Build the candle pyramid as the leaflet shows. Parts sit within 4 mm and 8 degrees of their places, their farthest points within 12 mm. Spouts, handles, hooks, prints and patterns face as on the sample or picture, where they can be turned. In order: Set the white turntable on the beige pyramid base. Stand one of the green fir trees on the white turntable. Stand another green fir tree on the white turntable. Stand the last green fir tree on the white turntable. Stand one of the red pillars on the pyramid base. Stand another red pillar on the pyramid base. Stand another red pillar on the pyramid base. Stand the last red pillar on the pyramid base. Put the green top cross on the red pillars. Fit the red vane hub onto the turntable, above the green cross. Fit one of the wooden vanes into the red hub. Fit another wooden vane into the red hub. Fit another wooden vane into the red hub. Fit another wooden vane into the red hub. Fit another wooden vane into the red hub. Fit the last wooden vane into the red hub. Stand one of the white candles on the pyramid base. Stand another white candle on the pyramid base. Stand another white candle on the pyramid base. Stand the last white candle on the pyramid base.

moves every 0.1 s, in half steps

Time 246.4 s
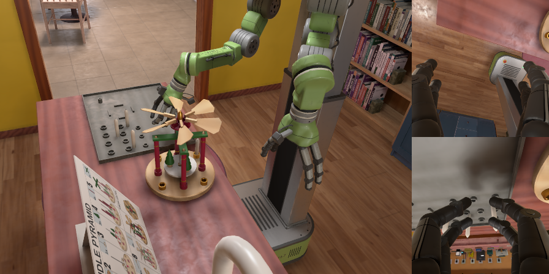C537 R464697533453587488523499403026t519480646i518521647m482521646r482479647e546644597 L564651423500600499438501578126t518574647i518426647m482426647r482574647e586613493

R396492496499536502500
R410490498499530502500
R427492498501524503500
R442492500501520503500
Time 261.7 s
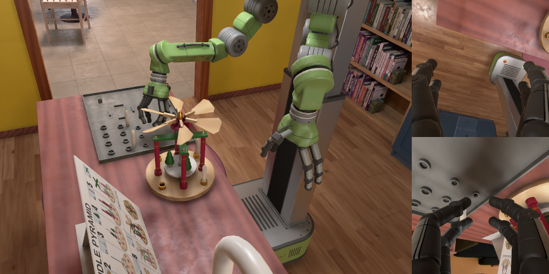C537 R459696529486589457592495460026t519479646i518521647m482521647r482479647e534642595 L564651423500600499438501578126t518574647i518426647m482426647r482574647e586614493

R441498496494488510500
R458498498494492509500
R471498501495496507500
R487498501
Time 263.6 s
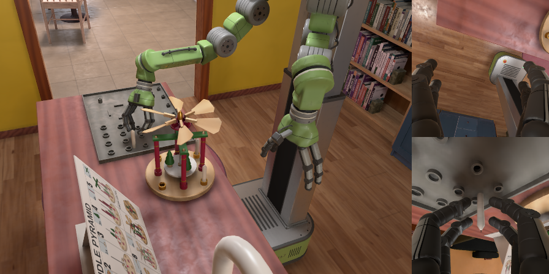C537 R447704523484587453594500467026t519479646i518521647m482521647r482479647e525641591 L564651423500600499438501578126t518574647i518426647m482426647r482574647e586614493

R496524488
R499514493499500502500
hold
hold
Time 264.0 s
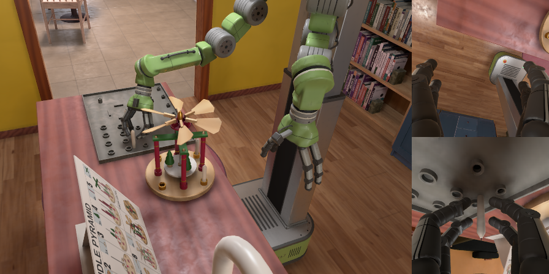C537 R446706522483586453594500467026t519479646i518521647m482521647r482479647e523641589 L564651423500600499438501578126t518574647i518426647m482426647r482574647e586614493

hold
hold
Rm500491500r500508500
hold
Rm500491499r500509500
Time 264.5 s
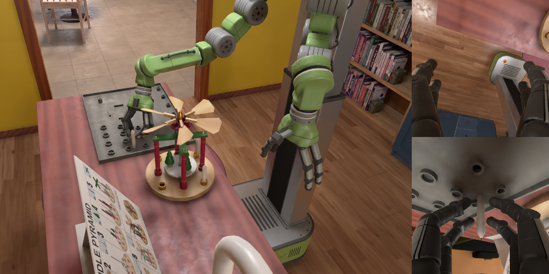C537 R446706522483586453594500467026t519479646i518521647m482516647r482484647e524641589 L564651423500600499438501578126t518574647i518426647m482426647r482574647e586614493

Rm500490498r500510499
Rm500490498r500510498
Rm500489497r500511497
Rr500511497
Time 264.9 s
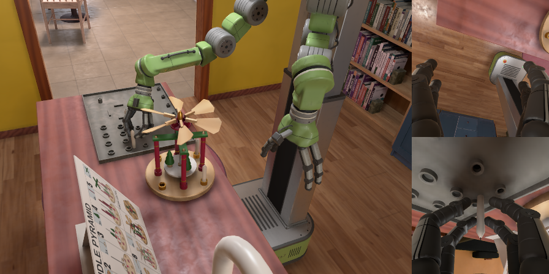C537 R446706522483586452594500467026t519479646i518521647m482513648r482487648e524641589 L564651423500600499438501578126t518574647i518426647m482426647r482574647e586614493

hold
Rr500511496
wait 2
R502480501
R503460499500496500500
R515448491502482501500
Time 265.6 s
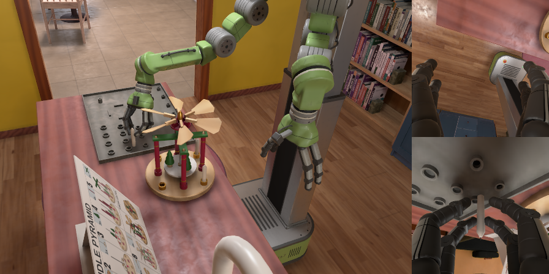C537 R447702522483586452595500468026t519479646i518521647m482513648r482488648e524640590 L564651423500600499438501578126t518574647i518426647m482426647r482574647e586614493

R535452484502468501500
R563462467500454500500
R581476455500444500500
R578488445500444500500
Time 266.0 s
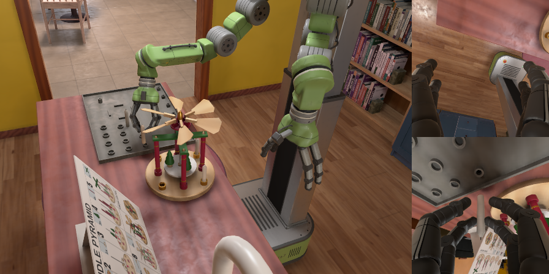C537 R458695515497587450600501497026t519479646i518521647m482513648r482488648e525639588 L564651423500600499438501578126t518574647i518426647m482426647r482574647e586614493

R564496444498452499500
R543504446499464497500
R524506451498474499500
R513506462498484499500
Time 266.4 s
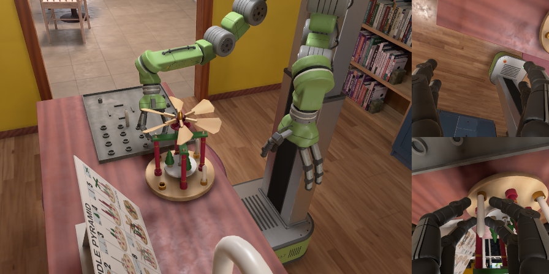C537 R468695503512587451597501525026t519479646i518521647m482513648r482488648e522636581 L564651423500600499438501578126t518574647i518426647m482426647r482574647e586614493

R510504476498492499500
R506500490
hold
hold
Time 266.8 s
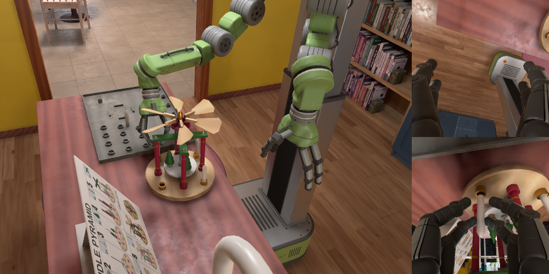C537 R469696499514586451596501528026t519479646i518521647m482513648r482488648e520635579 L564651423500600499438501578126t518574647i518426647m482426647r482574647e586614493

hold
hold
hold
hold
R498500504
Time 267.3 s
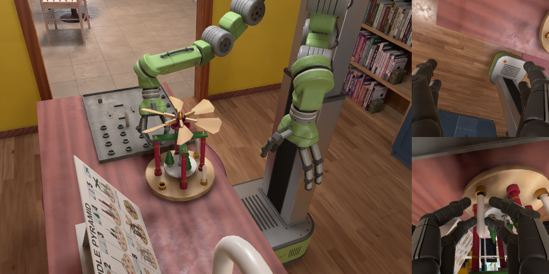C537 R469696499514586451596501528026t519479646i518521647m482513648r482488648e520635579 L564651423500600499438501578126t518574647i518426647m482426647r482574647e586614493

hold
R501498503
hold
hold
R503502503
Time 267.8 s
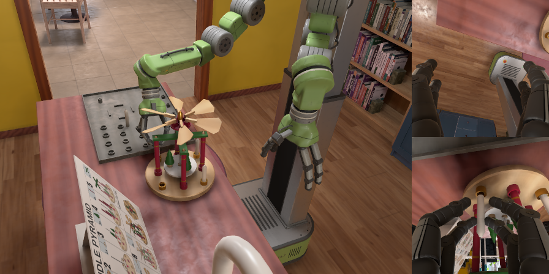C537 R469696499514586451596501528026t519479646i518521647m482513648r482488648e520635579 L564651423500600499438501578126t518574647i518426647m482426647r482574647e586614493

R504504502499500502500
R504504502
hold
R501504503
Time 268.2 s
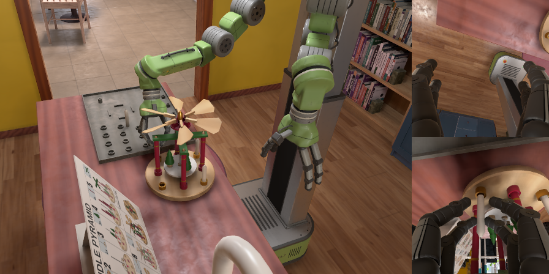C537 R469697499513586451596502528026t519479646i518521647m482513648r482488648e521636579 L564651423500600499438501578126t518574647i518426647m482426647r482574647e586614493

R501510503
R501512503
R501510503
R502510505
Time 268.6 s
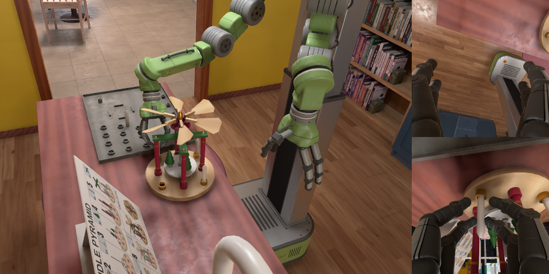C537 R469699499513586451596502528026t519479646i518521647m482513648r482488648e520636579 L564651423500600499438501578126t518574647i518426647m482426647r482574647e586614493

R502510505
hold
R501506503
R501506503
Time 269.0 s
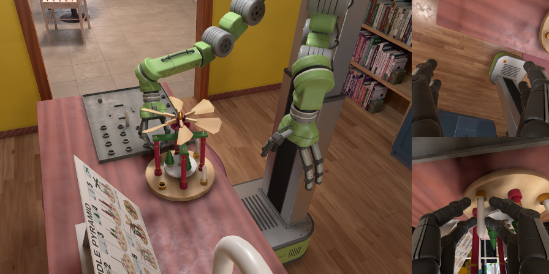C537 R469700499513586451596502528026t519479646i518521647m482513648r482488648e520636579 L564651423500600499438501578126t518574647i518426647m482426647r482574647e586614493

hold
hold
R507504505
R509504506
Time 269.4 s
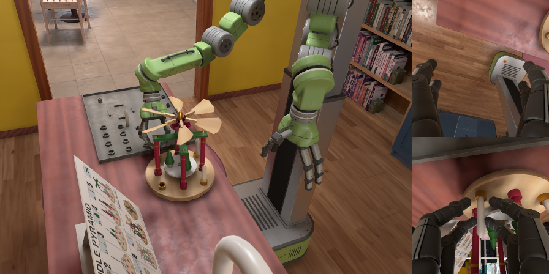C537 R469700499513586451596502528026t519479646i518521647m482513648r482488648e520636579 L564651423500600499438501578126t518574647i518426647m482426647r482574647e586614493

R501504503
R494504500
R499506502
R509506506
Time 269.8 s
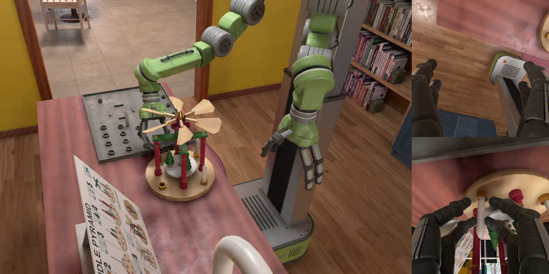C537 R469700499513586451596502528026t519479646i518521647m482513648r482488648e520636578 L564651423500600499438501578126t518574647i518426647m482426647r482574647e586614493

R505506504
R497504503502500501500
R500504504
R509506506
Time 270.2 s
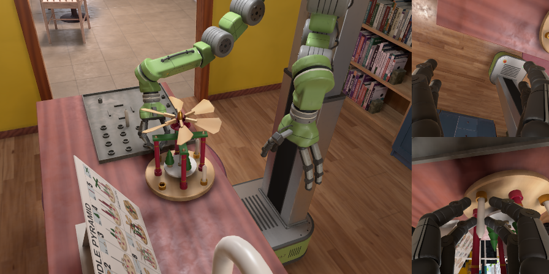C537 R469700499513586451596502528026t519479646i518521647m482513648r482488648e520636579 L564651423500600499438501578126t518574647i518426647m482426647r482574647e586614493

R503506503
R496506500
R501506503
R509506506
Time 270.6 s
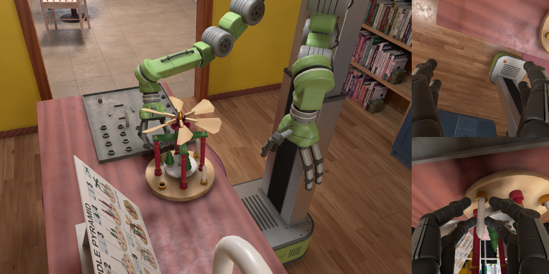C537 R469700499512586451596502528026t519479646i518521647m482513648r482488648e520636578 L564651423500600499438501578126t518574647i518426647m482426647r482574647e586614493

R505506504
R495506502
R497506503
R505504504
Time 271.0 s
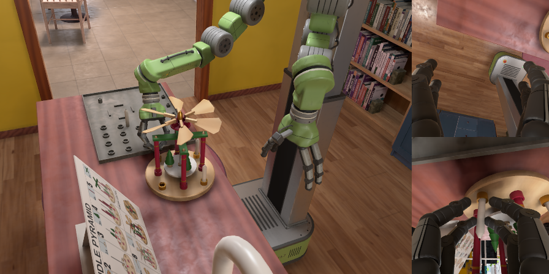C537 R468701499512586451596502528026t519479646i518521647m482513648r482488648e520636578 L564651423500600499438501578126t518574647i518426647m482426647r482574647e586614493

hold
R505504504
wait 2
R507504505
R509506506
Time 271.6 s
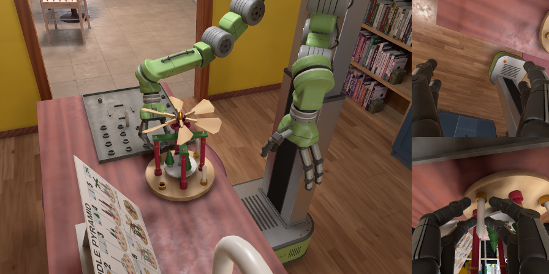C537 R469701499512586451596502528026t519479646i518521647m482513648r482488648e521636579 L564651423500600499438501578126t518574647i518426647m482426647r482574647e586614493

R503506503
R495504502
R498506504
R509506506
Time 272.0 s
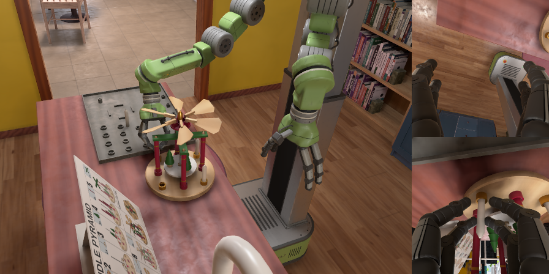C537 R469701499512586451596502528026t519479646i518521647m482513648r482488648e520636578 L564651423500600499438501578126t518574647i518426647m482426647r482574647e586614493

R505506504
R497506501502500501500
R500506504
R509506506
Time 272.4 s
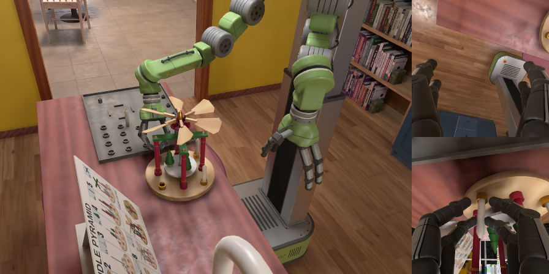C537 R469701499512586451596502528026t519479646i518521647m482513648r482488648e520636578 L564651423500600499438501578126t518574647i518426647m482426647r482574647e586614493

R505506504
R495506502
R500506504
R509506506
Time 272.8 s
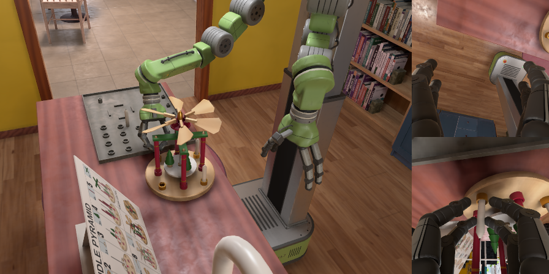C537 R469701499512586451596502528026t519479646i518521647m482513648r482488648e520636578 L564651423500600499438501578126t518574647i518426647m482426647r482574647e586614493

R505506504
R495506502
R497504503
R505504504
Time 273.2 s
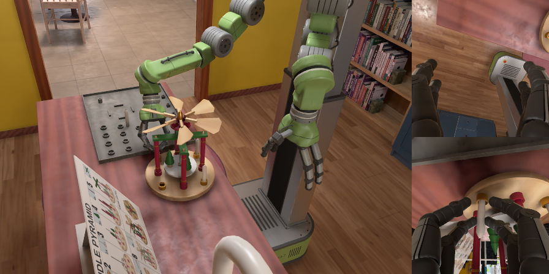C537 R468702499512586451596502528026t519479646i518521647m482513648r482488648e520636578 L564651423500600499438501578126t518574647i518426647m482426647r482574647e586614493

hold
hold
hold
R501502503m500495498r500505498
R500500500500500500500m500499500r500501500
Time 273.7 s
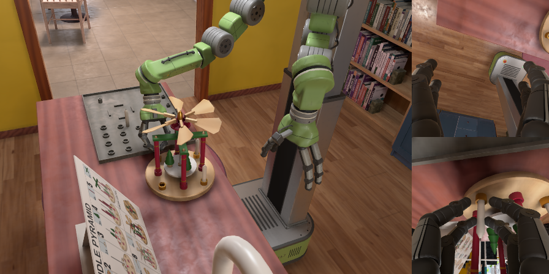C537 R469702499512586451596502528026t519479646i518521647m482513648r482487648e520636578 L564651423500600499438501578126t518574647i518426647m482426647r482574647e586614493

Rt500499500i500501500m500501500r500499500
R500498504t500498500i500502500m500501500r500498500
R496496520t500497500i500503500m500502500r500498500
R489492537t500499500i500502500r500498500
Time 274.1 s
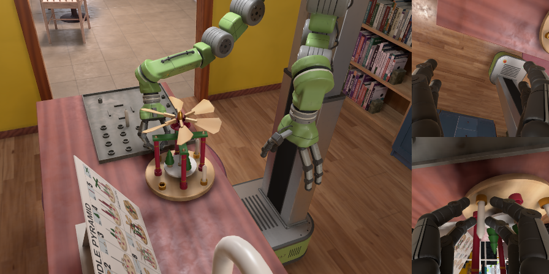C537 R468701501512587451596502528030t519477646i518523647m482515648r482485648e521636579 L564651423500600499438501578126t518574647i518426647m482426647r482574647e586614493

R478488554t500501500i500499500m500502499r500497499
R467488564t500503500i500498500m500506499r500493499
R449492572t500502500
R435496571
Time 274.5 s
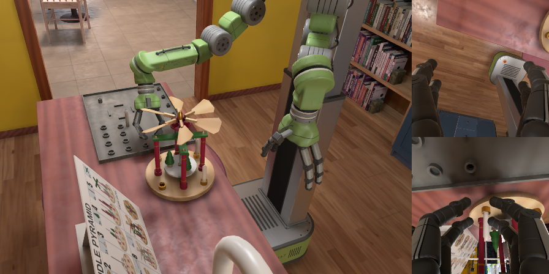C537 R460699514512586451596503528026t519479646i518522647m482520647r482479647e519637585 L564651423500600499438501578126t518574647i518426647m482426647r482574647e586614493

R432498565502500501500r500499500
R440500558
R452500550
R462498541
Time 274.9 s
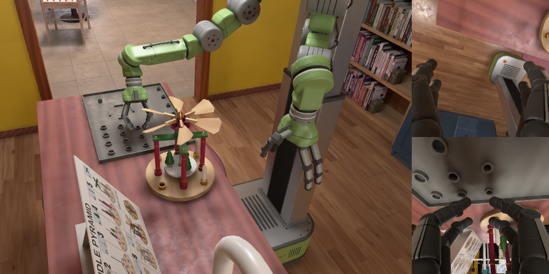C537 R448700526512587452596502528026t519479646i518521647m482521647r482479647e511634587 L564651423500600499438501578126t518574647i518426647m482426647r482574647e586614493

R475498531
R481496520499500502500
R491498511
hold
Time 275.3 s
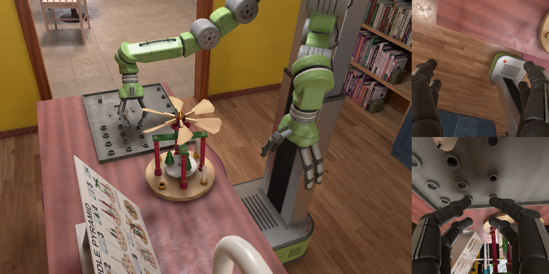C537 R445700529512587451596503528026t519479646i518521647m482521647r482479647e508633589 L564651423500600499438501578126t518574647i518426647m482426647r482574647e586614493

hold
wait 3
R504498502
hold
hold
